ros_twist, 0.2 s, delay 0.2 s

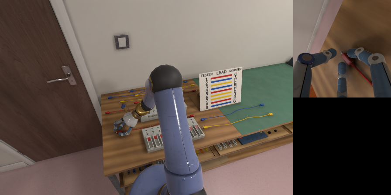R 477 178 828, 0 71 -70, -1 -70 -71, 26, tips 0 -21 147, 18 10 147, -18 10 147. Base. Head -15 44. Camera 20 130 1509, 70 -19 -69, -26 -97 0

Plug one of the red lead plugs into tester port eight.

twist: {linear: {x: 0.000, y: 0.001, z: 0.003}, angular: {x: 0.00, y: 0.00, z: 0.00}}
gripper: {position: 0.026}
thumb: {thumb_x: 0.000, thumb_y: 0.000, thumb_z: 0.000}
index: {index_x: 0.000, index_y: 0.000, index_z: 0.000}
middle: {middle_x: 0.000, middle_y: 0.000, middle_z: 0.000}
cmd_vel: {linear: {x: 0.000, y: 0.000}, angular: {z: 0.00}}
head: {pan: 0.00, tilt: 0.00}
